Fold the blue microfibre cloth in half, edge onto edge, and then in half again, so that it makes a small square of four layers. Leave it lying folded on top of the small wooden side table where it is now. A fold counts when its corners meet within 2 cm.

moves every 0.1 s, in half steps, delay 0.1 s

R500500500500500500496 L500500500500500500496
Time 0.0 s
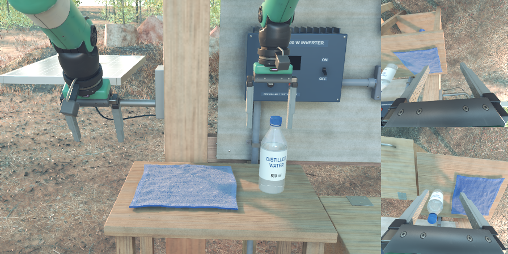C517 R544572481500600500400500505080e546467438 L451571457503588548400500506080e447481378

R501498510504502500500 L512496510502504501500
R501496524512502500494 L531488526504510500491
R502492542520504498500 L559478545507518500500
R505486555530506498495 L584468558513524499494
R505480563534508498500 L608462561514526497500
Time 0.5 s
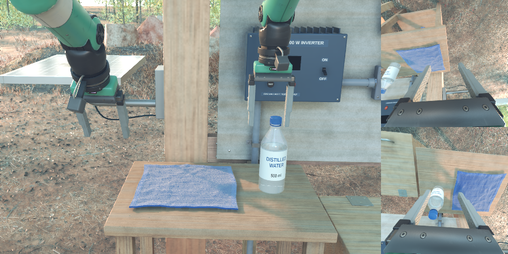C517 R545571486501600508400500507066e546470435 L458568462506586550401499513065e445482381

R505474563537508497494 L623458559515528495495
R505468560536508499500 L635456548513530494500
R505462553534508498495 L640454537513530494495
R506458546533508500500 L643454522513528491500
R506454539532508499495 L645452511513526491495
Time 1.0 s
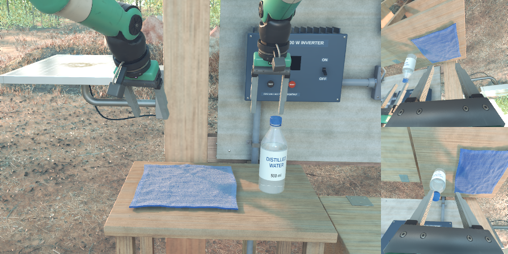C517 R546565497503595531401499513055e546475426 L483560472518581556405500531055e444483390

R506452535531506500500 L644454497511526490500
R505448529528506501495 L643452487510526492495
R506446525528506501500 L642454474508524491500
R507446519525508502496 L638454464508522491495
R506444513525508502500 L634454452506522490500
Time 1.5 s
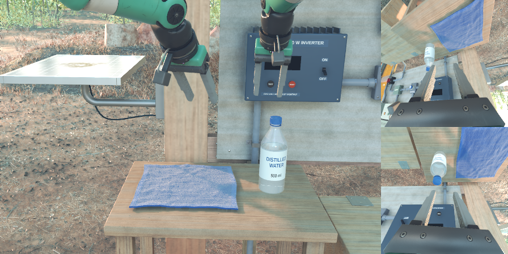C517 R547555503505587549401496517041e546479416 L511551469532575557411502546040e448484396

R506444509522508502495 L631454443506522490496
R507442504522508502500 L626452435505520489500
R506442502521506501496 L623452429505518489496
R507440500521506501500 L615452423502518489500
R507442497519506500500 L606454418502516489500
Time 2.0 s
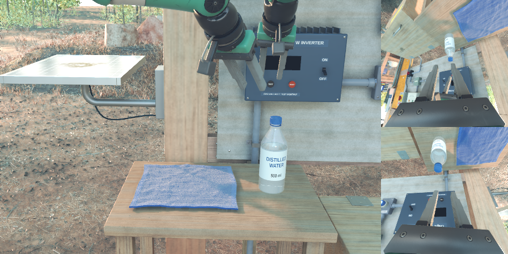C517 R548543504506579561403492521032e547482407 L535542457544571555418506557032e454483399

R506448494516506501500 L590458422502514489500
R504458493513506501500 L572466434501512491500
R503470495 L549476453502508494500
R501482498506502502500 L529486473500506496497
L510494488501502498497
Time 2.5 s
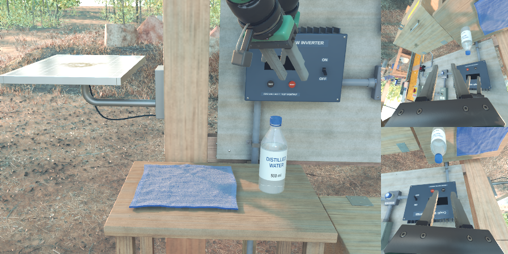C517 R549535503508574567403490523032e547483402 L549535445551568553423509563030e459483399

hold
hold
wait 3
B501501500
B508507502
B519517506
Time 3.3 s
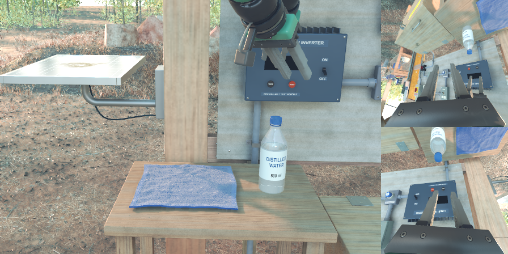C517 R549535504508574567403489523032e546483402 L549535445552567553423509563029e458483400

B531527510
R498500503 B539534513
B542537513
B540536513
B534530510
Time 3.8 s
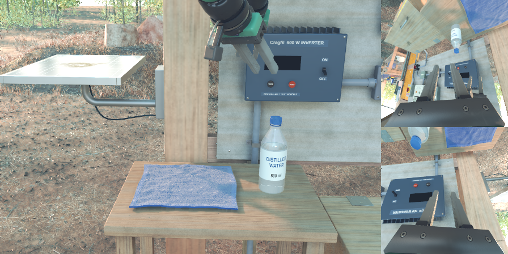C517 R530535524505574568403489519032e530483424 L532535465550567555421509560029e442483417

B523521507
B510509503
hold
L504500498
hold
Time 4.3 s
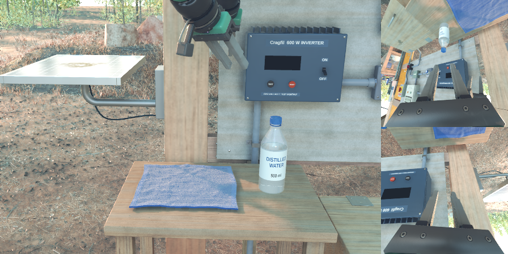C517 R521535532504574568402489518032e525483431 L524535474549567555420509559029e437483423

hold
hold
R500502500 L500502500
R500508500e500508500 L500508500e500508500
R500518500e500518500 L500518500e500518500
R500528500e500530500 L500528500e500530500
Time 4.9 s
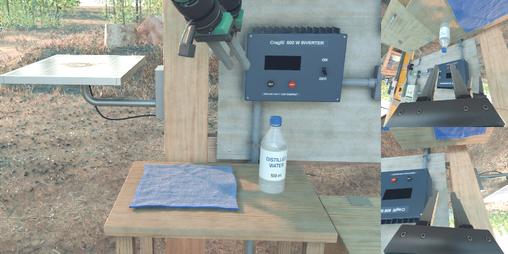C517 R521536532504574568402489518032e525484430 L525536474549567556420509559029e437484423

R500540500e500540500 L500540500e500540500
R500550500e500548500 L500550500e500548500
R500560500e500554500 L500560500e500554500
R500566500e499556502 L500566500e502556501
R500564500e500556500 L500564500e500556500
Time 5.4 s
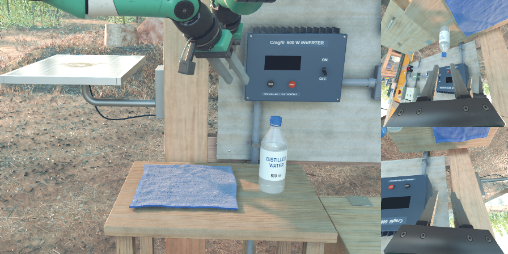C517 R521546532504574568402489518032e525493431 L525546474549567556420509559029e437493423

R500560500e500556500 L500560500e500556500
R500556500e500556500 L500556500e500556500
R500558500e500556500 L500558500e500556500
R500558500e500556500 L500558500e500556500
R500556500e500556500 L500556500e500556500
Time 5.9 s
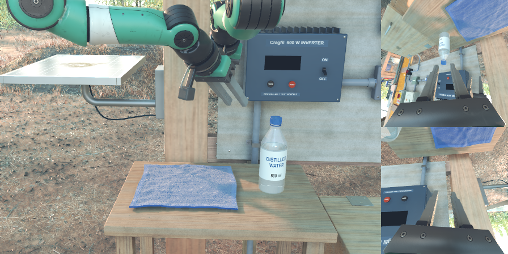C517 R521558532504574568402489518032e525504431 L524558474549567556420509559029e437503423

R500554500e500556500 L500554500e500556500
R500556500e500556500 L500556500e500556500
R500556500e500556500 L500556500e500556500
R500556500e500556500 L500556500e500556500
R500554500e500556500 L500554500e500556500
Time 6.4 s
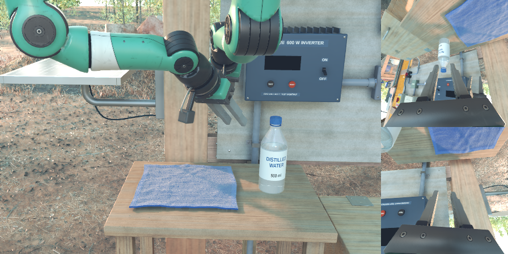C517 R521569532504574568402489518032e525515431 L525569474549567556420509559029e437514423

R500554500e500556500 L500554500e500556500
R500556500e500556500 L500556500e500556500
R500556500e500556500 L500556500e500556500
R500554500e500556500 L500554500e500556500
R500556500e500556500 L500556500e500556500
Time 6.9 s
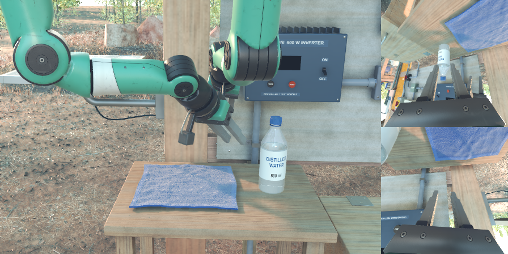C517 R521579532504574568402489518032e525525431 L525579474549567556420509559029e437525423

R500556500e500556500 L500556500e500556500
R500558500e500556500 L500558500e500556500
R500556500e500556500 L500556500e500556500
R500556500e500556500 L500556500e500556500
R500556500e500556500 L500556500e500556500
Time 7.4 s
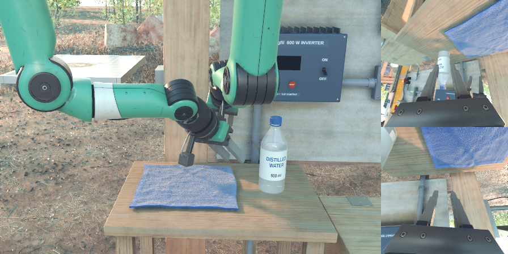C517 R521590532504574568402489518032e525536431 L525590474549567556420509559029e437536423

R500554500e500556500 L500554500e500556500
R500554500e500556500 L500554500e500556500
R500554500e500556500 L500554500e500556500
R500554500e500556500 L500554500e500556500
R500548500e501556498 L500548500e498556499
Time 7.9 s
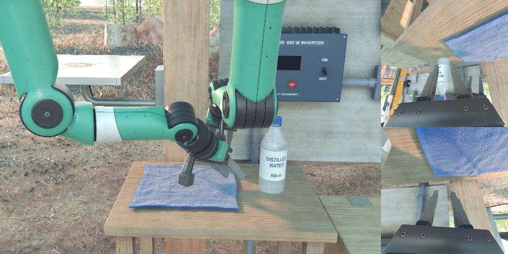C517 R521601532504574568402489518032e525547431 L525601474549567556420509559029e437547423

R500540500e501554498 L500540500e498554499
R500530500e501540498 L500528500e498540499
Re500524500 L500518500e498524499
hold
hold
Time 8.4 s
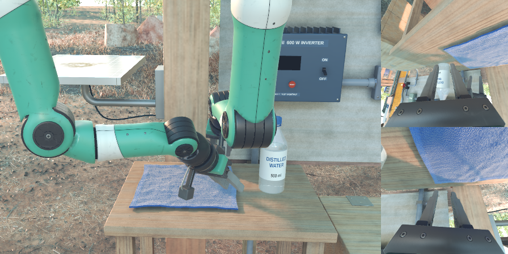C517 R521607532504574568402489518032e525555430 L525606474549567555420509559029e437554423

hold
hold
R516516512493502500500 L506518513498496506500
R532532528485502498500 L512536529498490515500
R545556538473504497500 L518558540495486523500
R548572540467504496500 L518572542495484527500
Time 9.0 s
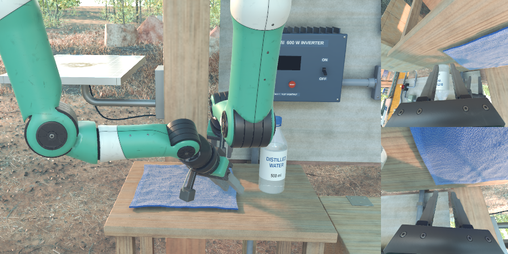C517 R524610535505576564402490519032e525554437 L525610476544570556418506557029e443553425

R535570527469504497500 L512568529494484525500
R521558516473504497500 L505554515494488520500
R508536505 L501532506
hold
hold
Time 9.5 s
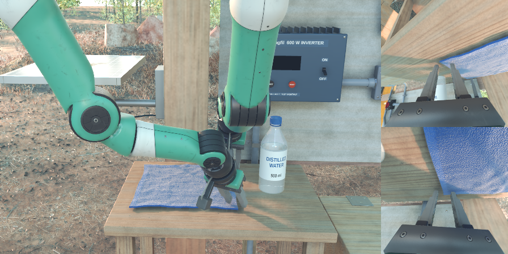C517 R529621539508586550403496522032e525549451 L528620481530576557413497550029e456548429

hold
hold
R501504498 L498506499
R500508500 L498508499
hold
R501506498498500499497
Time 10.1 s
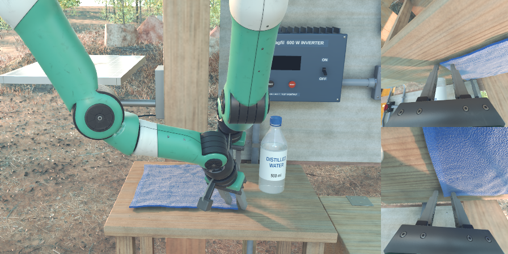C517 R529621539508587550403496523032e525549451 L528621481529577557413496550029e457548429

R499506497
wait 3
L498506499
hold
hold
R498506499500500500491 L497506501499500502491
R496506500500500500485 L493506503499500502484
R493506500 L491506504
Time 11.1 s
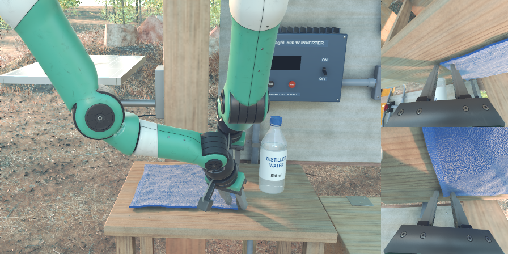C517 R529621539507587549403496522029e525549451 L528621481529577557413496550029e457548429

R491506499498500499483 L490506505498500499483
R492508497 L492506502
R492508497498500499495 L492506502498500499495
R489508498 L489506502
R490508496 L489508502
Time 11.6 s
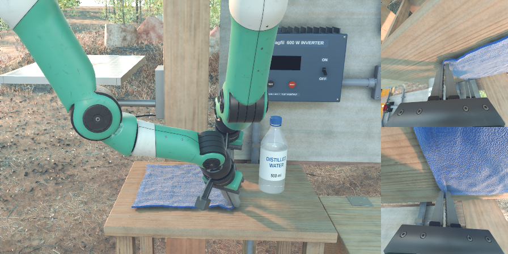C517 R528621540508586550403496523004e525548452 L526621482529576558413496549003e455549429

L487506501
R490506496
hold
hold
L494506498
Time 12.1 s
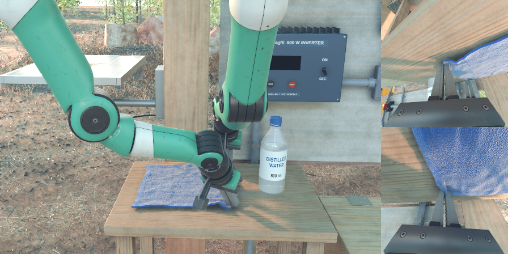C517 R527621540508586550403496522004e524548452 L526621482530576557413496550003e454549429

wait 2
R488494497504498498500 L484492499503498495500
R476478497512496496500 L474478500507494488500
R461458499521494492500 L458456499512492477500
R451438500530492490500 L450436501518488469500
R444426502535492489500 L442424501522486465500
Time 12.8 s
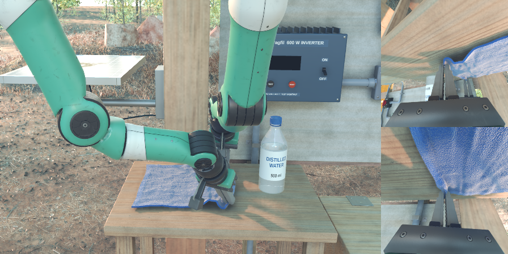C517 R523617540509583555402497520004e523551446 L522617482533572561412500547002e445553426

R440422502536490487500 L437418503524484463500
R435420502536488487500 L434416503525480461500
R432422502535488489500 L430416503523478460500
R425426502532486490500 L424420504518476460500
R420434504527484491500 L417428504514476459500
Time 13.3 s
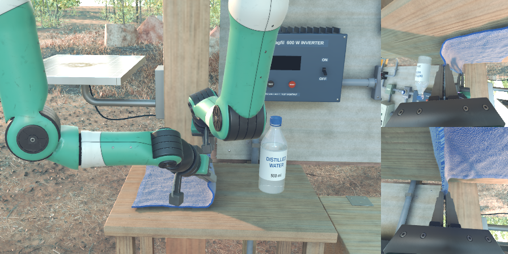C517 R511602540510567573401501513004e521554436 L509602483540553574409517538002e425555420

R411448503520482491500 L410444504507474459500
R405468504513482491500 L402462505500474460500
R401496504501482491500 L398492504490478460500
R398524504489482491500 L395520505480482464500
R404554503478484491500 L401550504471490467500
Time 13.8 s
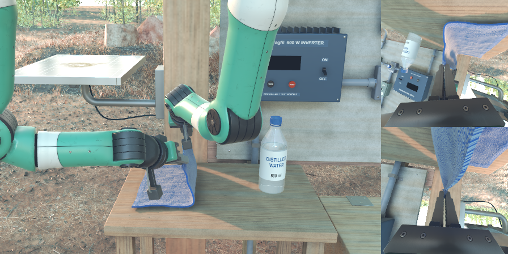C517 R493595541506559581400506502004e516553438 L491594483540542581412541523002e408553414

R411572503469486492500 L409570502466494471500
R425578502469488492500 L425574500468500475500
R442570501473492495500 L442566499472502480500
R464548501482494495500 L462542500484502485500
hold
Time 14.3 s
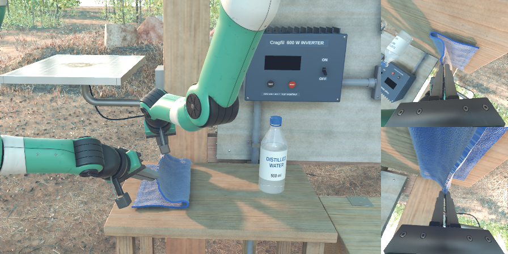C517 R478608542503572570401511493004e507547450 L475606484546551573419558510002e406550400

R494508498496498500500
R498502499
R500500500
hold
L497500501
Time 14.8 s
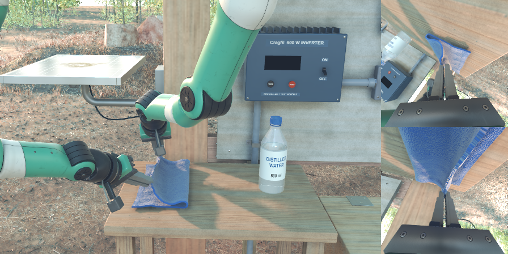C517 R476610541502574567401511491004e506546451 L474608484548550572421561509002e406550399

R493498500498500499500 L490502501497500501500
R483496501496498500500 L479502499494500498500
R476496501494498498500 L472502499493502496500
R476502501492498497500 L471506501492502495500
R478510501490498496500 L473512502493502493500
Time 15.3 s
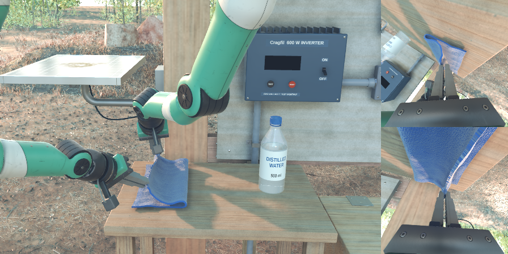C517 R474610542503575566401512491004e504544453 L470608484548553570422562507002e409549395

R481518500490498496500 L477516502493504493500
R486530500489498498500 L485524502494504491500
R490540501489498498500 L490530501495504492500
R494544501 L496534502494504494500
R497538501494498498500 L497530501
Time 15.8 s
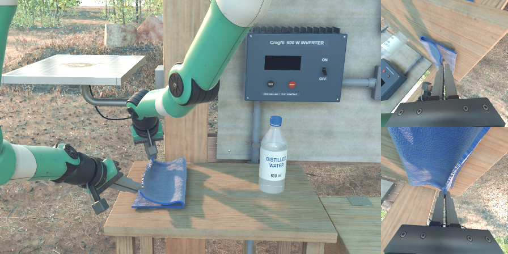C517 R471615542503579561401513489004e499539459 L466613484552554567425566506002e417550393

R498526499 L500520500497502498500
hold
hold
L500502500
hold
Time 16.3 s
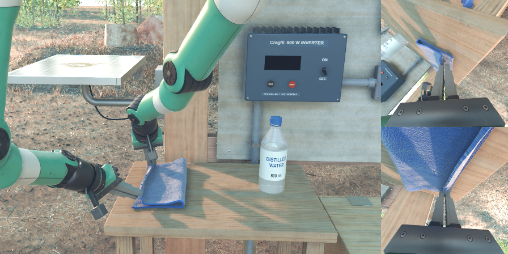C517 R471618542503580559402513488004e497536462 L466616484553554565425566505002e418550394

hold
hold
R500500500500500500516 L500498500500500500518
R500498500
R500496500 L498496499
R498494499 L497494501
